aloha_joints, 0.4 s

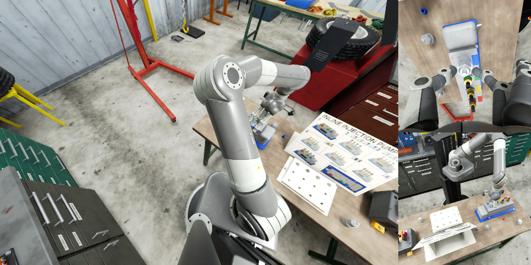R joints -55 51 -78 111 32 81 146, 554 -13 189, 0 0 -100, -83 56 0, 35, tips 0 -30 175, 30 115 165, 0 28 178, -30 116 164. Torso joints 819. Base. Camera 1 180 820, 46 17 -87, 35 -94 0
[-0.959, 0.894, -1.370, 1.939, 0.565, 1.410, 2.549, 0.23, 0.000, -0.030, 0.175, 0.030, 0.115, 0.165, 0.000, 0.028, 0.178, -0.030, 0.116, 0.164, 0.819, 0.000, 0.000, 0.000]

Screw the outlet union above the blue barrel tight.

[-0.941, 0.807, -1.311, 1.934, 0.500, 1.344, 2.307, 0.24, 0.000, -0.031, 0.175, 0.030, 0.124, 0.157, 0.000, 0.029, 0.178, -0.030, 0.125, 0.157, 0.819, 0.000, 0.000, 0.000]
